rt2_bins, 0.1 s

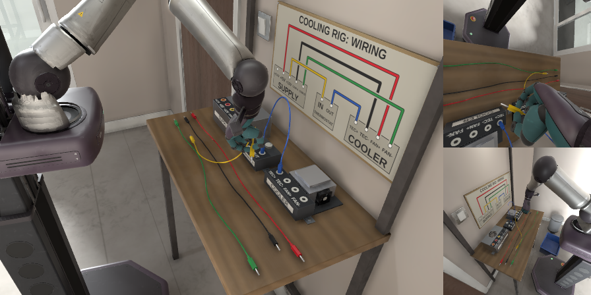R 529 -80 148, 58 -4 -81, -63 61 -48, 0, tips 16 35 106, 19 56 108, 7 45 63, -10 43 56, -22 41 51. Base. Camera 269 -743 660, 20 79 -58, 97 -25 0

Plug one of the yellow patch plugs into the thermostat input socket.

0 131 139 129 136 122 116 255 128 128 128 128 128 128 128 128 128 128 128 128 128 128 128 128 128 128
